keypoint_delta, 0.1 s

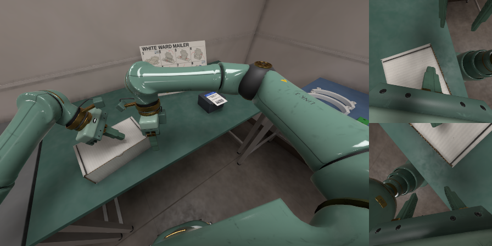R -100 366 251, 2 99 -17, -12 17 98, 68. L -241 378 272, 51 84 16, 17 8 -98, 0. Base. Head -16 48. Camera 503, 0 74 67, 100 0 0

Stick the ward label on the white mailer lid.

R499500500501500500501500500 L500500500500501495498500504 B490512463 E501500
